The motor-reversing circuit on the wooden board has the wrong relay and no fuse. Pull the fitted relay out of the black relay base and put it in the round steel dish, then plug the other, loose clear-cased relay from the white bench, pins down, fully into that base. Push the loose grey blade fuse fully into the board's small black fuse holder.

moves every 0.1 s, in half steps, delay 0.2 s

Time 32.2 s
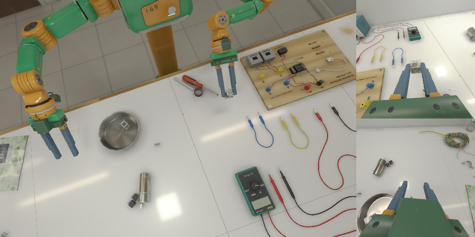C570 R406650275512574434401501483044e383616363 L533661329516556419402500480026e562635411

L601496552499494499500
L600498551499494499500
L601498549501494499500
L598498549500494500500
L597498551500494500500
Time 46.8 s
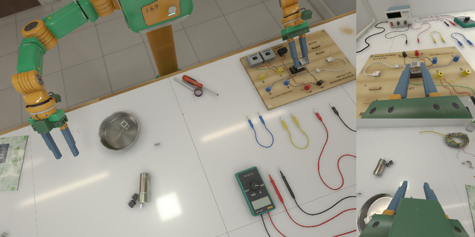C570 R406650275511574434401500483044e383616363 L603674363527552419405501468027e564608443

hold
hold
hold
hold
hold
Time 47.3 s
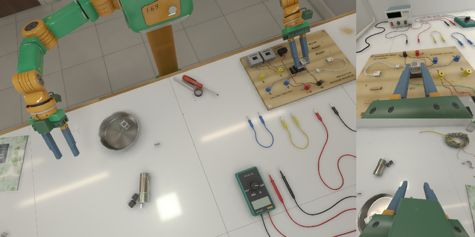C570 R406650275511574434401500483044e383616363 L603674363527552419405501469026e564608443

L496502501
L499506501
L499510501
L499514501
L500516500
L500518500
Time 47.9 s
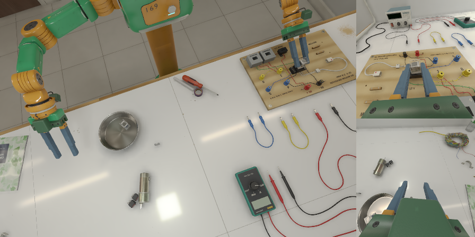C570 R406649275512574434401501483044e383616363 L603674363527551419405501469026e565609443

hold
hold
hold
L501520501
L501524501
L503526503
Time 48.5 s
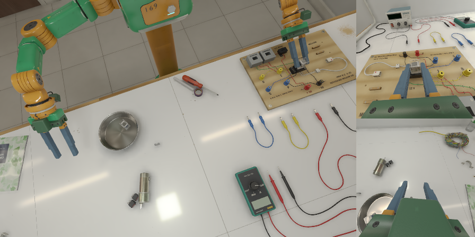C570 R405650275512574434401501483044e384616363 L603675363528550418405501469026e565610443

L504530501
hold
hold
hold
L501516501
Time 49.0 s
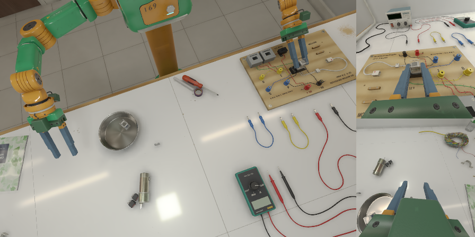C570 R405649276512574434401501483044e384616363 L603675363528550418405501469026e565611442

L501508501
L501502501
L501500501
hold
hold
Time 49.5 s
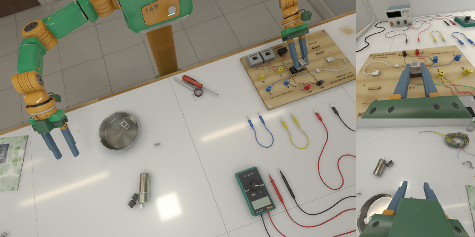C570 R406650275512574434401500483044e384616363 L603675363527552419405500469026e565609443

hold
L500496503
L500494503
hold
hold
L499498504
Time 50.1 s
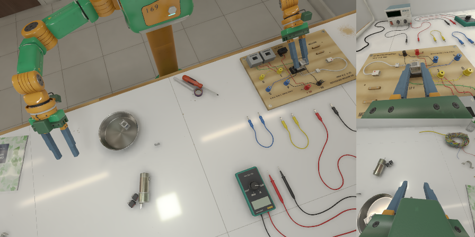C570 R406650275511574434401500483044e383616363 L603675363527553419405501469026e565609443

hold
L499498504500500500500
hold
L497498503
hold
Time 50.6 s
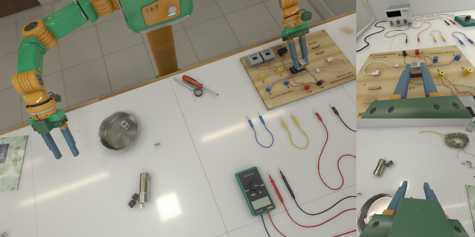C570 R406650275511574434401500483044e383616363 L603675363527552419405500469026e565609443

hold
hold
L497498503500500500519
hold
hold
hold
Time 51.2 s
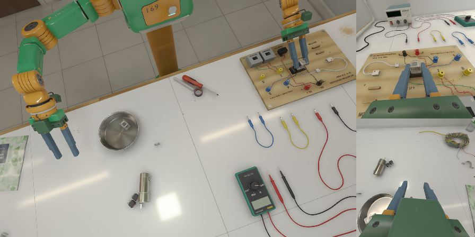C570 R406650275511574434401500483044e383616363 L603675363527552419405500469039e565609443

hold
hold
hold
L498478513503498500500
L493456521507498501500
